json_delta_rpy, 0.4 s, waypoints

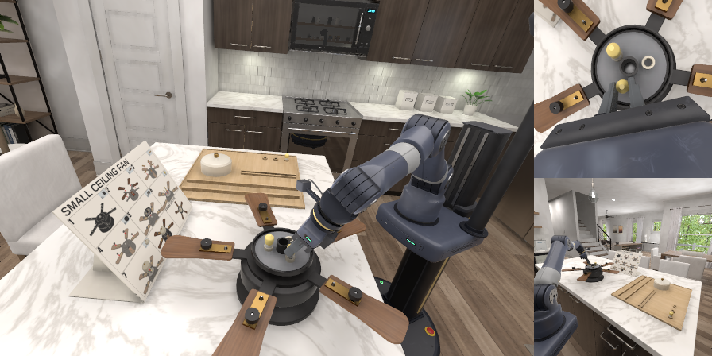R 716 125 174, 25 -39 -89, -84 -54 0, 21. Base. Camera 1001 517 614, -40 -78 -47, -90 42 7

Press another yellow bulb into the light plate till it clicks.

{"arm": {"position": {"x": 0.4, "y": -0.2, "z": -5.6}, "grip": 0.10}, "base": {"forward": 0.1, "left": 0.2, "turn_left": 0.0}}
